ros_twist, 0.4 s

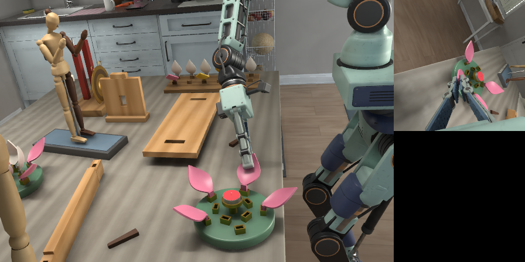R 352 351 85, -19 71 -67, 16 70 70, 5. Base. Camera 297 1102 564, 20 -87 -46, -98 -17 -10

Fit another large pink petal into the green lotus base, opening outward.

twist: {linear: {x: 0.000, y: 0.001, z: -0.008}, angular: {x: 0.00, y: 0.00, z: 0.00}}
gripper: {position: 0.000}
cmd_vel: {linear: {x: 0.000, y: 0.000}, angular: {z: 0.000}}
